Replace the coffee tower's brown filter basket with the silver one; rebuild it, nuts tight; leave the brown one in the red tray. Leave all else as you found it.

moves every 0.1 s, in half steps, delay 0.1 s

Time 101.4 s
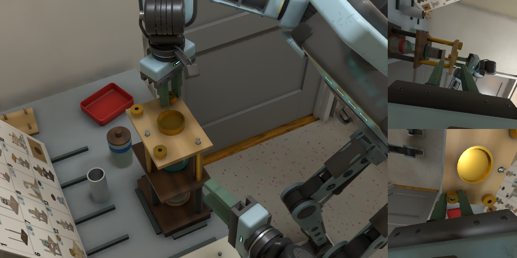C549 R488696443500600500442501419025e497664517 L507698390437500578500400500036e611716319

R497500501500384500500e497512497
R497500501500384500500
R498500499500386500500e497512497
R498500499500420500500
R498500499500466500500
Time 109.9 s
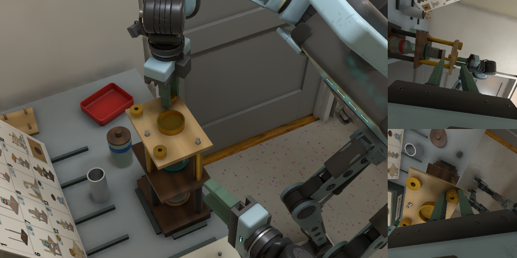C549 R488696444500600501523499597026e501653519 L507698390437500578500400500036e611716319

R498500499500382500500
R498500499500384500500e494512498
R499500497500390500500e498506499
R501500498500394500500
R501500498500392500500e493514496
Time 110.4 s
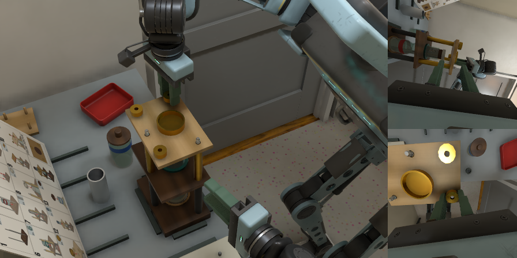C549 R488695444500600500432500573026e500655519 L507699390437500578500400500036e611716319

R501500498501386498500
R501500498501384498500e493516496
R501500498500382500500
R501500496500382500500e493518496
R501500496501382498500
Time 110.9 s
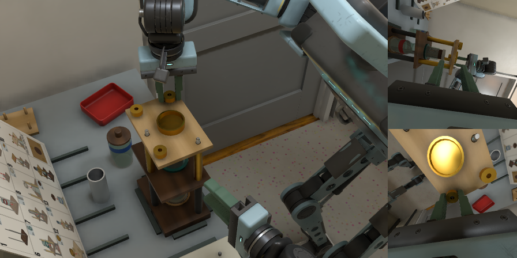C549 R488695444500600500407500463026e498661518 L507699390437500578500400500036e611716319

R501500496501382498500e496512494
R503500499500382500500
R503500499500382500500
R503500499501382498500e496512494
R503500499501382498500
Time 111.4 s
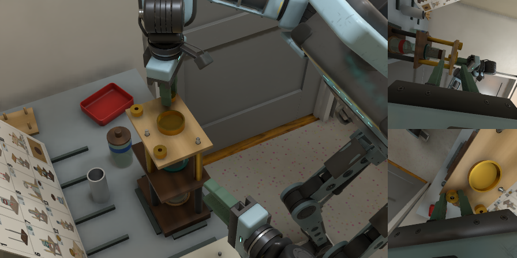C549 R488695444500600500493500400026e496665517 L507699390437500578500400500036e611716319

R503500499500384500500
R503500499500418500500e497508495
R503500499503466499500
R502500501500492500500
hold
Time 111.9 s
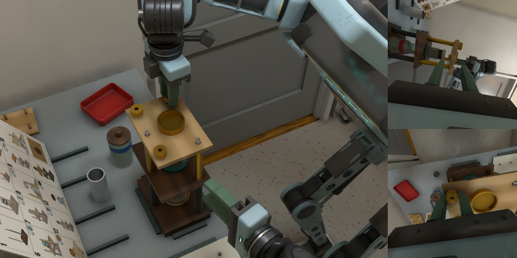C549 R488695444500600500550500414026e496667516 L507699390437500578500400500036e611716319

R502500501502502501510
R502500501500536500506e504486506
R502500501500584500500
R500500500500612500500e507478504
R499500497500618500500
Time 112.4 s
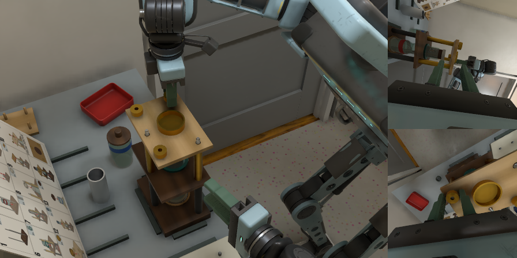C549 R488695444500600500511500401032e496665517 L507698390437500578500400500036e611716319

R500498500500618500500
R500500500500618500500e505486504
R500500500500618500500
R500500500500618500500e507482504
R500500500500618500500
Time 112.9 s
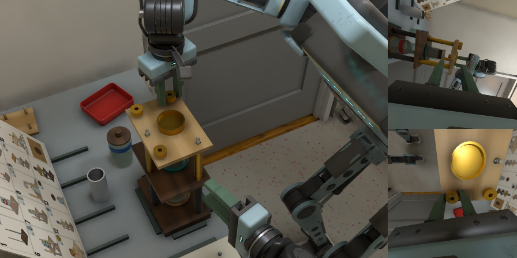C549 R488695443500600501415500447032e498661517 L507698390437500578500400500036e611716319

R500500500500616500500e509480505
R500500500500616500500
R500498500500618500500
R500500500500618500500e509480503
R500500500500618500500
